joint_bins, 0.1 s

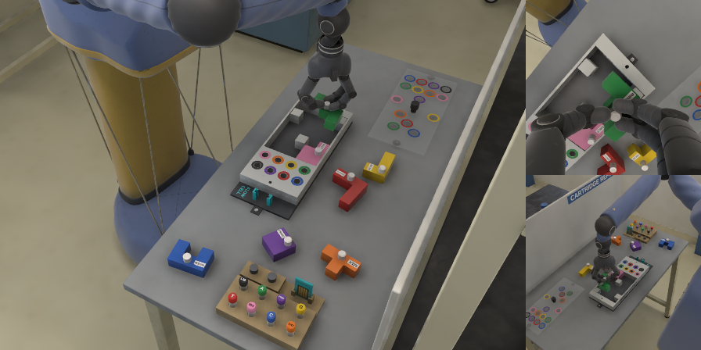R joints 108 15 -106 117 -71 9 140, 601 74 953, 2 2 -100, 61 79 3, 3, tips 0 -15 158, 15 8 159, -15 13 161. Torso joints 673. Base. Camera 1201 -902 1916, -43 52 -74, 76 65 1

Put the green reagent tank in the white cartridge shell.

126 127 127 128 128 126 130 0 128 128 128 128 128 128 128 128 128 128 128 128 128
